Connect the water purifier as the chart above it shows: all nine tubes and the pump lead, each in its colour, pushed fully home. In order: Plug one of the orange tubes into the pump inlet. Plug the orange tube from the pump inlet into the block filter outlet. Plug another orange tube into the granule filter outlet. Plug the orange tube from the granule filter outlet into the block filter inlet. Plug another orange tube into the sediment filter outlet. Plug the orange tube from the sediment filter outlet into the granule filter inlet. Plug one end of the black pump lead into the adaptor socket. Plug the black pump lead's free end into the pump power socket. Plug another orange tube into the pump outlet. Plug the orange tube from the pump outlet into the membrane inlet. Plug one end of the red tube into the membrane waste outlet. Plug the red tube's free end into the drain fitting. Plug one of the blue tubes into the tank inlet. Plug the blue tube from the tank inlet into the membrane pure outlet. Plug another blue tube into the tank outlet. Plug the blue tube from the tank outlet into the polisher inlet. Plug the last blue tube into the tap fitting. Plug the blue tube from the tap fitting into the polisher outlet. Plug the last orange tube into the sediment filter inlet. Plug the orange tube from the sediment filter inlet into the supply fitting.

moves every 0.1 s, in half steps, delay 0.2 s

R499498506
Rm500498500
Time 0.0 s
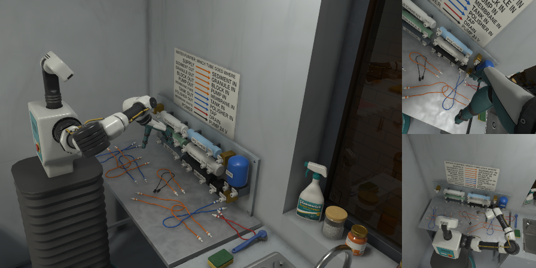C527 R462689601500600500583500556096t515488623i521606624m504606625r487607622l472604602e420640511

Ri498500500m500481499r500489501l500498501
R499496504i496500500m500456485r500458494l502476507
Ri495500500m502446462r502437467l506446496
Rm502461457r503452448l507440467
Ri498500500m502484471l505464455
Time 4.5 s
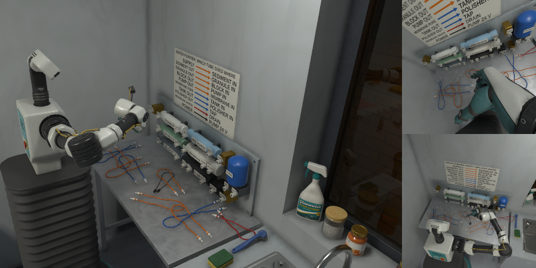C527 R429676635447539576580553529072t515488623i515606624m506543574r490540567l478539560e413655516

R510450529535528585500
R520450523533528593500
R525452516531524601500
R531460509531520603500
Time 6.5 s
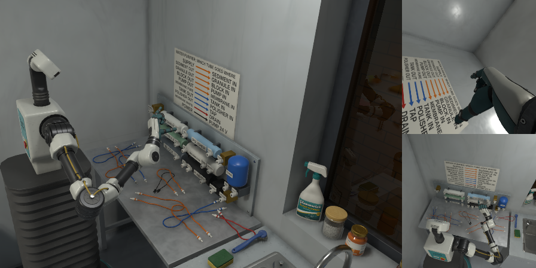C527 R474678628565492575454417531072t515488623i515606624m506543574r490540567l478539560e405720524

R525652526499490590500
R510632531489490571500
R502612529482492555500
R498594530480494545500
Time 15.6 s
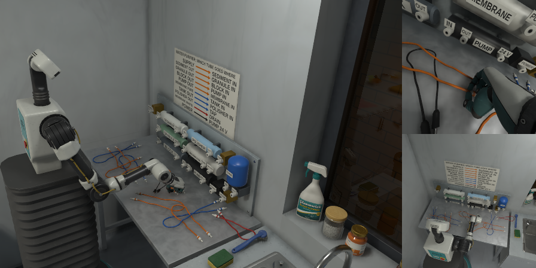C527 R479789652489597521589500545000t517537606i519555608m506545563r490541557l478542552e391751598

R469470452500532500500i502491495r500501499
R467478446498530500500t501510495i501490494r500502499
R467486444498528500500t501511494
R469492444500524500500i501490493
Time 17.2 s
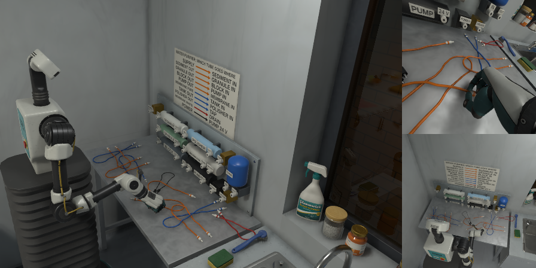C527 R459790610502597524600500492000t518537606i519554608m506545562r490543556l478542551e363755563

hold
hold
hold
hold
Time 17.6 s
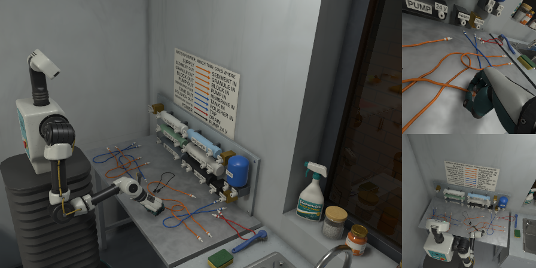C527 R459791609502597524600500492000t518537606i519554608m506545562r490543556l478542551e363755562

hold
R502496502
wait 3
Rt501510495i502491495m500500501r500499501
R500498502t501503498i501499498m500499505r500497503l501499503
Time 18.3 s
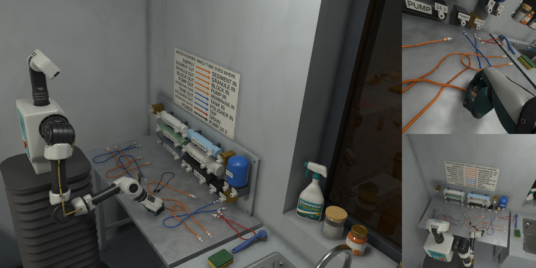C527 R460791609502597524600500492000t518537606i519554608m506545563r490543556l478542551e363755562

Rt500496500i498507499m500498508r500498506l501498507
Rt499493501i497509500m500500506l500498505
Rt500492502i498509501m500500506r500499503
Rt500496501i499504501m500500502r500500502l500500502
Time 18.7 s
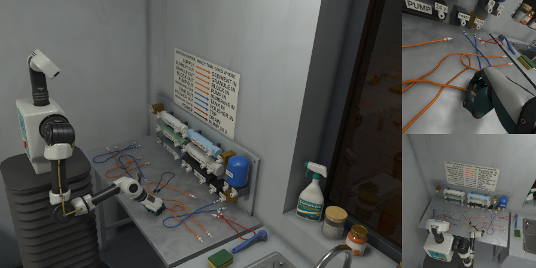C527 R460791609502597524600500492005t518532606i518562608m506544570r490541562l478540557e363755562

Rt500499500m500500503r500500502
Rr500500502
R500488502r500500502l500500501
R498470502r500500502
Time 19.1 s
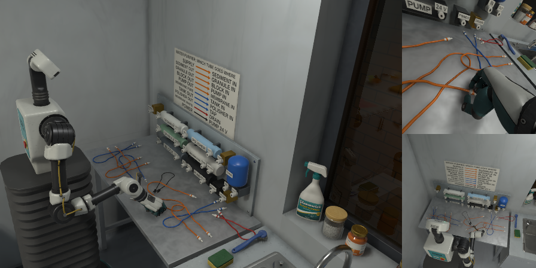C527 R460791609502597524600500492009t518530607i517564608m506543573r490540564l478540558e363755562

R498450498
R499438494
R500434484
R496438471
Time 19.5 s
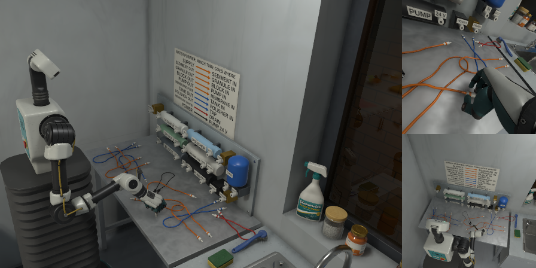C527 R459780607502597524600500492009t518530607i517564608m506543574r490540566l478540559e366754560

R496450464
R496464464
R498480473
R497488485
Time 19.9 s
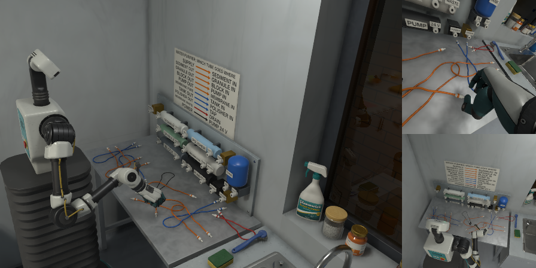C527 R459771600502597524600500492009t518530607i517564608m506543574r490540566l478540559e372748544

R499494496
hold
hold
R500498502
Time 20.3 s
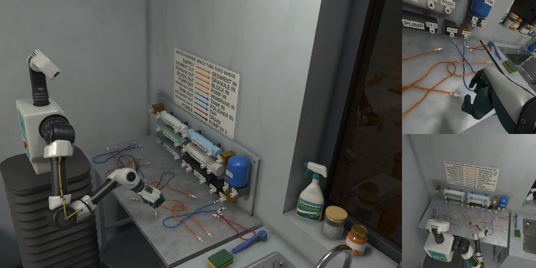C527 R459771598502597524600500492009t518530607i517564608m506543574r490540566l478540559e374744538

hold
R500494502496494499500t500502499i500498499
R498488502492484500500t500506498i501494498m500500498r500500498l501500499
R496484499484470500500t500502499i500497499m499500500r499500500l501500500
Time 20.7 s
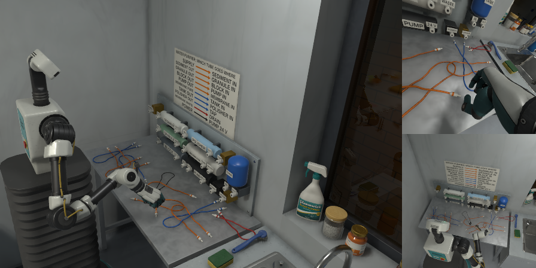C527 R458770598501598522600500495007t518531606i518563608m506543574r490540566l478540559e374744537

R491484496477456503500t501505498i501495498m500500498r500500498l500500499
R487486493472450506500t500499500i500499500m500500501r500500501l500499501
R486488491470446508500t500498501i500502501m500500502
R484492490471446510500
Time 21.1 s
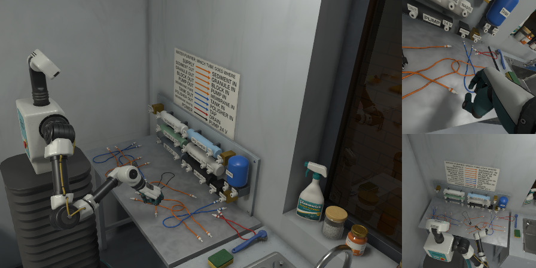C527 R456767595494600504596505527002t518534605i518559607m506543573r490540565l479539559e382736529

R482494490473446512500
R482496488475448513500
R480496487476446515500
R478498487478446518500
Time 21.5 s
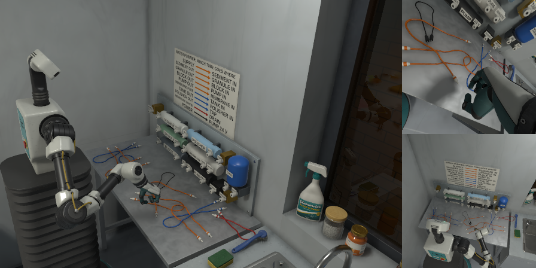C527 R452767591489597480577521560005t518532606i518562608m506543575r490540566l479539560e392725521

R479500485481446520500
R479502485485446521500
R477502485489446524500
R475504482492446527500
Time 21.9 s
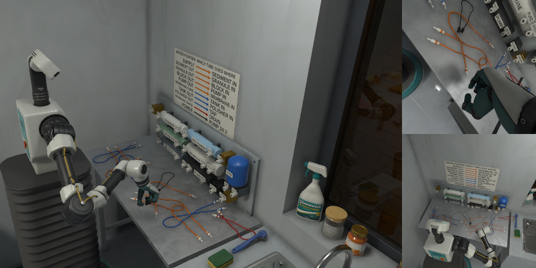C527 R447767586487592462543540581005t518532606i518562608m506543575r490540566l479539560e400716518

R475504482498446528500
R473504482503448531500
R472506479509450535500
R472506478515454534500
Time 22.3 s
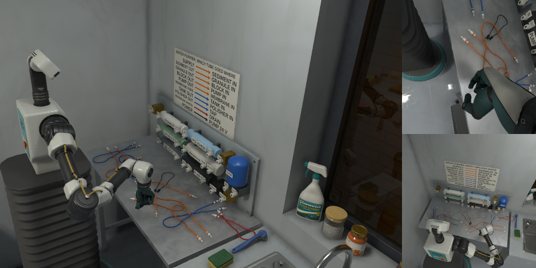C527 R442768582485588456504545589005t518532606i518562608m506543575r490540566l479539560e405710517

R474506478521456535500
R474506480525462536500
R475506482532470534500
R481504486531478527500
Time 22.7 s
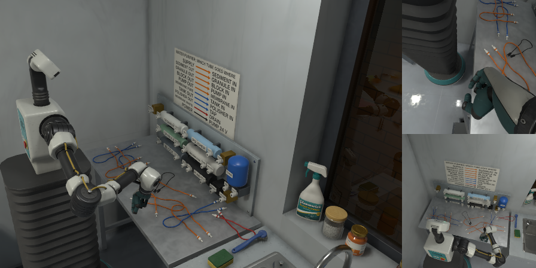C527 R436770577475589462465528589005t518532606i518562608m506543575r490540566l479539560e407706517

R486502491526486520500
R491500496519492514500
R497498497512496509500
R498498502507498504500
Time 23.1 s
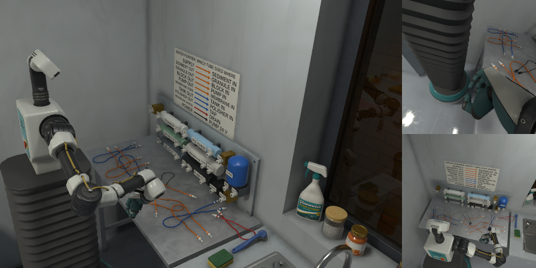C527 R433771575465590476451504587005t518532606i518562608m506543575r490540566l479539560e408705517

hold
hold
hold
B499499502
B498497509
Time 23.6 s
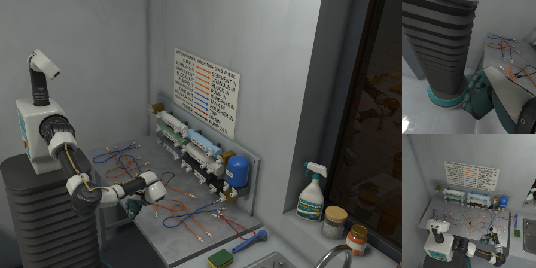C527 R432771575463591479451500587005t518532606i518562608m506543575r490540566l479539560e408705517

B496493518
B494488528
B492484537
R500498498 B490480546
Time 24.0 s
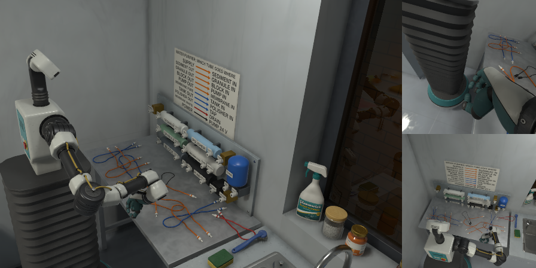C527 R435771577465591477446500584005t518532606i518562608m506543575r490540566l479539560e413705517

B488477553
B487474561
B487472566
B486469571
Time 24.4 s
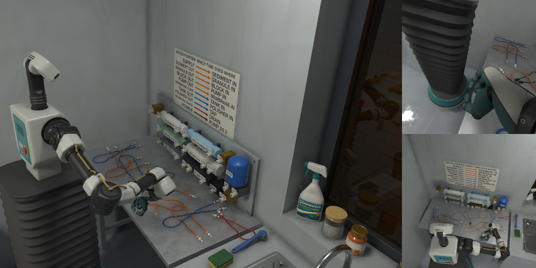C527 R442771582469591472433500575005t518532606i518562608m506543575r490540566l479539560e430705520

B485467576
B484466579
B484466580
B484466580
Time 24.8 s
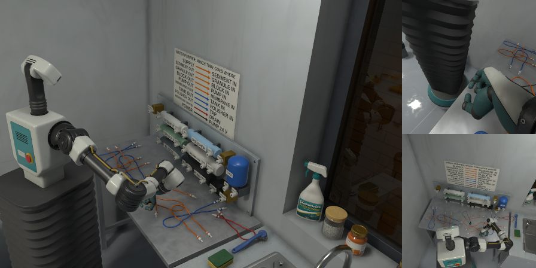C527 R451771593477591465416500555005t518532606i518562608m506543575r490540566l479539560e452705528

B484466579
B484466577
B485468574
B487471568
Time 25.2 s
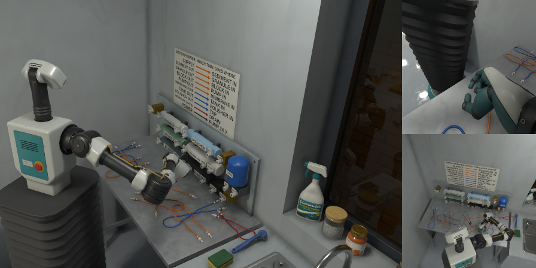C527 R456771603485591460407500536005t518532606i518562608m506543575r490540566l479539560e474705542

B487473563
B488476556
B490479549
B492483541
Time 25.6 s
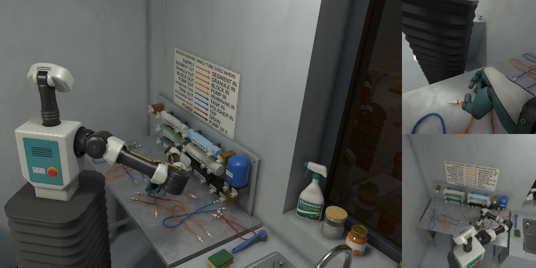C527 R459771614493591458402500517005t518532606i518562608m506543575r490540566l479539560e488705557

B493486532
B495490523
B497495513
hold
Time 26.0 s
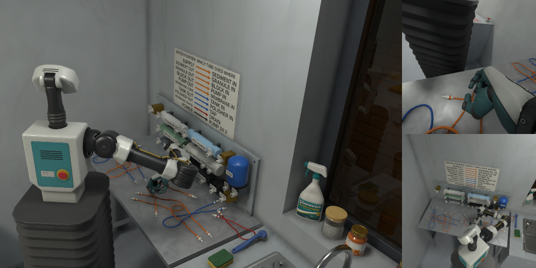C527 R460771620497591458400500507005t518532606i518562608m506543575r490540566l479539560e494705566

R496496501
hold
hold
hold
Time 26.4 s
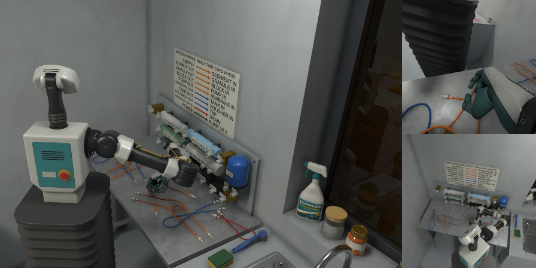C527 R459771620498591458400500507005t518532606i518562608m506543575r490540566l479539560e495705567

R505510497500496498500
R506522493503494497500
R504528493500498498500
R503526495500504502500
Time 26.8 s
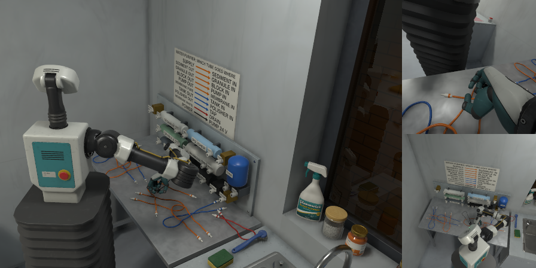C527 R461774619499591459400501504005t518532606i518562608m506543575r490540566l479539560e493707566

R500520498500506502500
R500512500500504502500
hold
hold
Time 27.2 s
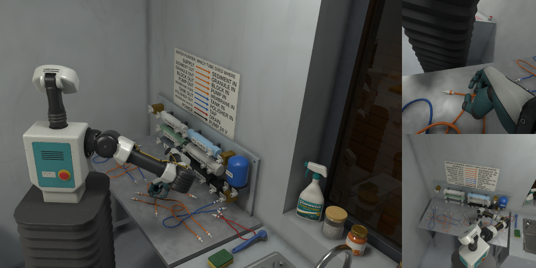C527 R461779619496591458400500508005t518532606i518562608m506543575r490540566l479539560e491712565

hold
R495506487498494500500
R493518474498488500500
R493528466500482500500
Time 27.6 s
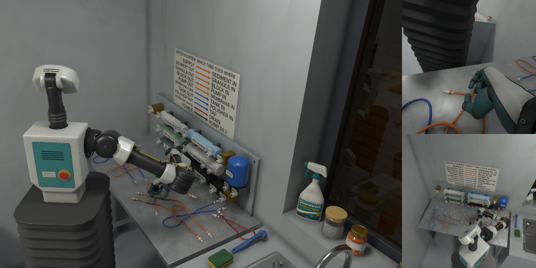C527 R461779618497591458400500506005t518532606i518562608m506543575r490540566l479539560e491712565

R496534464500478498500
R495538468500480498500
R494540478500484500500
R498532489
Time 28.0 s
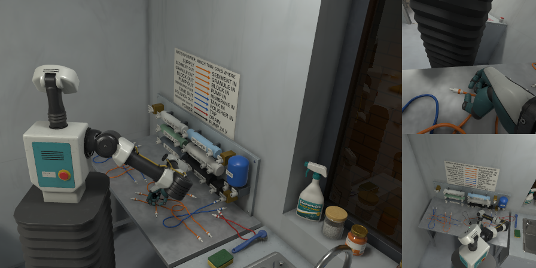C527 R461787610504591458400500492005t518532606i518562608m506543575r490540566l479539560e486720561

R499520496
R498508500
hold
hold
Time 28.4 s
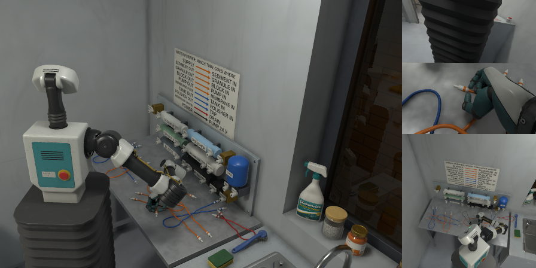C527 R460792609505591458401500488005t518532606i518562608m506543575r490540566l479539560e482726560

Rr500500501
Rt500505500i500495500
hold
Ri500495500
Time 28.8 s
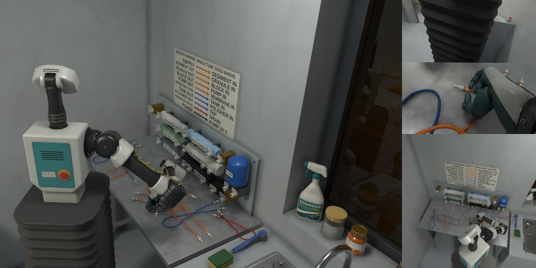C527 R460792609505591458401500488004t518533606i518561608m506543575r490540566l479539560e482726560

Ri501495500
Rt500496500i501497500
R500498500t500501498i501496498m500500499r500500499l500501499
Rt501507496i501493495m500500497r500500497l501500498
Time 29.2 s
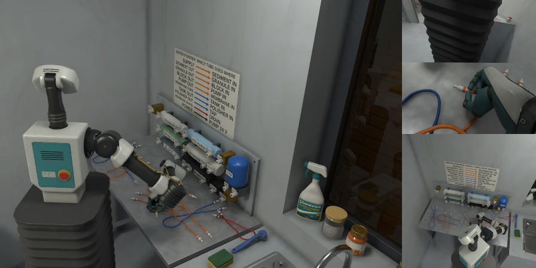C527 R460792609505591458401500488000t518535606i519556608m506543574r490540566l479539560e482726560

Rl501500497
Rt500504498i500496498m500500497r500500497l501500497
R498490500m500500497r500500497
R498484502m500500497r500500497l500500498
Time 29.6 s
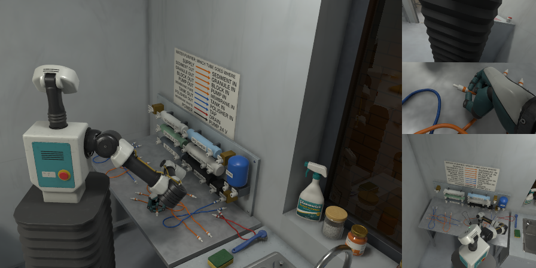C527 R461792609505591458401500488000t518536605i519554607m506543571r490540562l479539556e482726560

R498476502t501504499i501496498m500500497r500500497l500500498
R498472500m500500497r500500497l500501498
R500470500m500500497r500501497l500501498
R498470500m500500497l500501498
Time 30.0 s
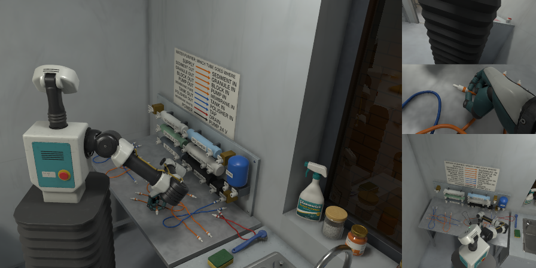C527 R461788609505591458401500488000t518536606i519554607m506543567r491540559l479539554e485721560

R498476500m500500497l500501498
R498484500m500501498r499501499
R498490502l500501499
Rm500501499r500501499
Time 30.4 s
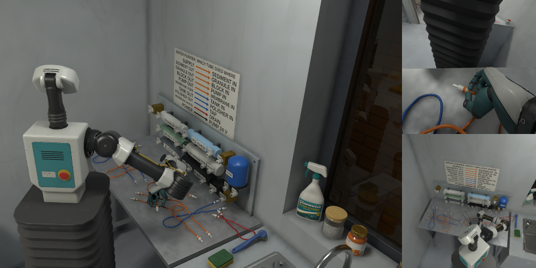C527 R461784609505591458401500488000t518536606i519554607m506544564r490541557l478541551e489715561

Rr500501499
Rr500502499
R496494501
R492472508498498498500
R486446517499498494500
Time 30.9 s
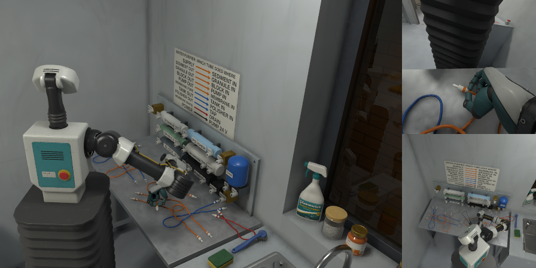C527 R460783609505590458401500488000t518536606i519554607m506545563r490543556l478542551e490715561

R478414528499498487500
R472390535499500485500
R471380539500504484500t501505498i501495498
R473376539500508484500t501506497i501494497
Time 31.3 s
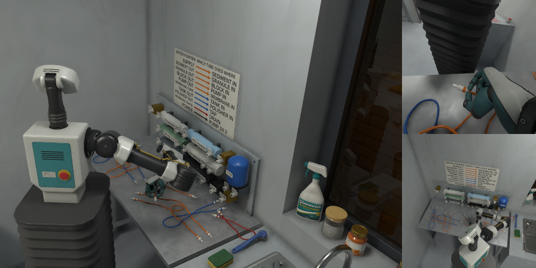C527 R456763615514590458401509487000t518536606i519554607m506545563r490543556l478542551e495704567

R479378538501516484500t501507496i501493496
R487376540506522483500t501509496i501492496
R495374542506528483500t501510495i501491495
R499376543507534485500t502511494i502490494
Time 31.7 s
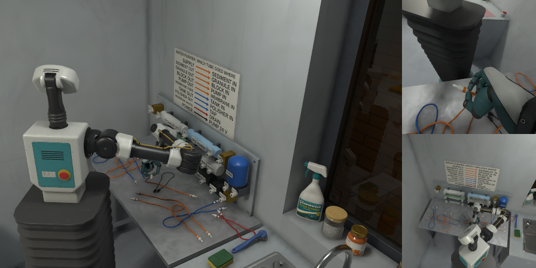C527 R453740623520589458402521498000t518537606i519554607m506545563r490543556l478542551e499687575

R501376541508540490500t501511494
R503376542509546496500
R505376544509550504500
R505374544510554510500
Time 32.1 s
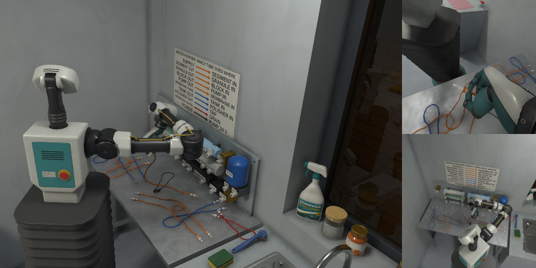C527 R454714631515590458408528526000t517537606i519553607m506545563r490543556l478542551e500672575

R507374544510554521500
R507376544508552530500
R505374544504550540500
R505376544502546548500
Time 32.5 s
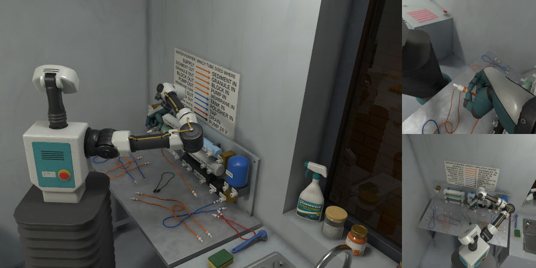C527 R454685641483592465425510565000t517537606i519553607m506545563r490543556l478542551e500666572

R505380544498538557500
R503386544495530562500
R498392549493520568500
R488400555491514570500
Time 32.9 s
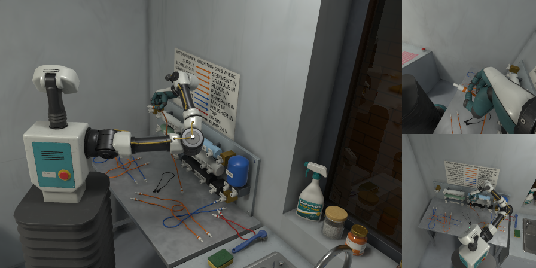C527 R454662649444578473443488581000t517537606i519553607m506545563r490543556l478542551e499675579

R466418572486508563500
R444440588483506550500
R423472598483506533500
R413492598483510521500
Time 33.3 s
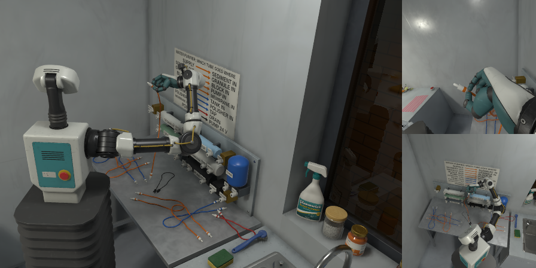C527 R445643665413542472460474588000t517537606i519553607m506545563r490543556l478542551e493687599

R409504597480514516500
R410506593478516516500
R410508593476518517500
R410508593475520521500
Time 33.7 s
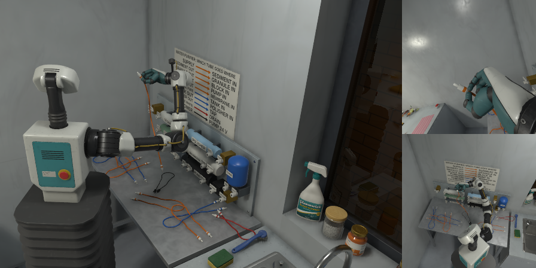C527 R428643684408529475469483593000t517537606i519553607m506545563r490543556l478542551e476697621

R410510593471520522500
R410512593468520524500
R408510593466520525500
R408510593464522525500
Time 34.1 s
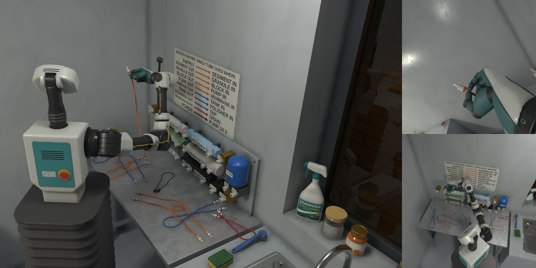C527 R407645706401506485485502599000t517537606i519553607m506545563r490543556l478542551e454704635

R408510593460524524500
R413514589458526522500
R425526582453532516500
R447540564451540508500
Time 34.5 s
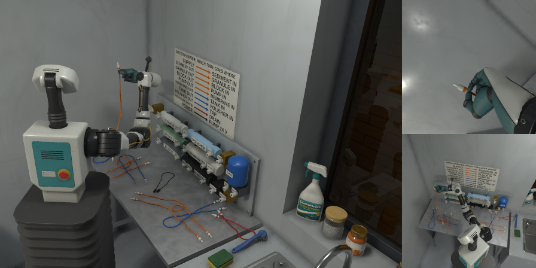C527 R391646724401488500497525597000t517537606i519553607m506545563r490543556l478542551e430704643

R500558520456546495500
R548574476465548484500
R578580452469546483500
R582582444472544486500
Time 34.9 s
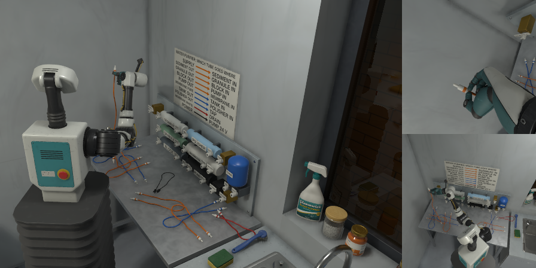C527 R390658732406494533526553581000t517537606i519553607m506545563r490543556l478542551e417709642

R579586446476542489500
R572590450478538489500
R568592451478534489500
R568592451478534489500
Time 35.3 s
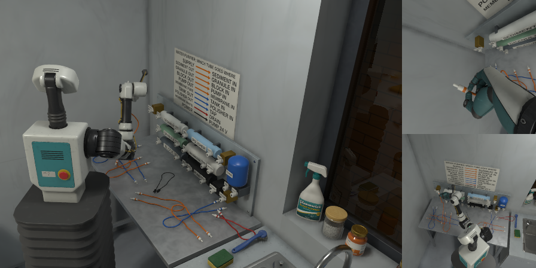C527 R409676721421510560552562558000t517537606i519553608m506545563r490543556l478542551e418723634

R568594453478532489500
R566596453476532489500
R566596453476532489500
R565594455473532490500
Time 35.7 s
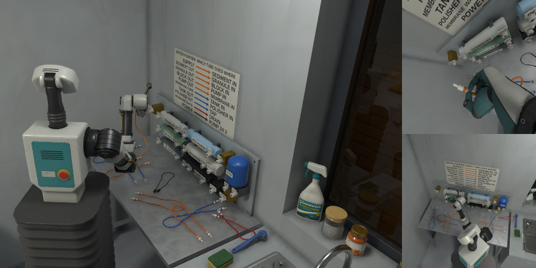C527 R425697712439526575568565533000t517537606i519553608m506545563r490543556l478542551e421734624

R564594452472532490500
R562592450472532490500
R551594446472532490500
R538596439473532494500
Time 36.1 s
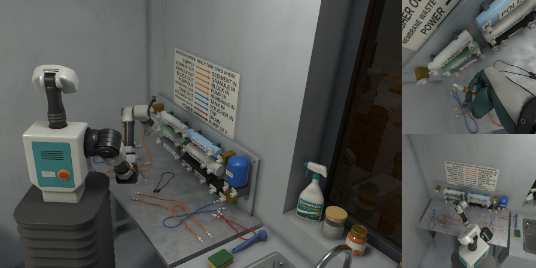C527 R440718702460545580577564503000t517537606i519554608m506545563r490543556l478542551e425742613

R517596430475532501500
R499596420478534506500t502509496i502491495
R487590417477536509500t502510495i502490494
R487588419476538509500t501509496i501491495
